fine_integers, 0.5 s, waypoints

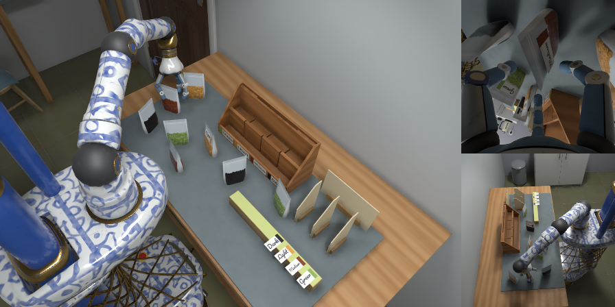R 494 308 124, -20 -32 -93, 93 -36 -8, 79, tips 0 -47 147, 41 24 146, -41 24 147. Base. Camera -37 -609 1078, 41 46 -79, 74 -67 0
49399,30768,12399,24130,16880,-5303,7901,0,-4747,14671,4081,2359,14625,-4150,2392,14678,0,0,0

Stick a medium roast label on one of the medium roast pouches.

48717,33425,10636,27338,15395,-170,4134,0,-3010,14678,2220,1254,14634,-2197,1292,14688,-3,-11,-1
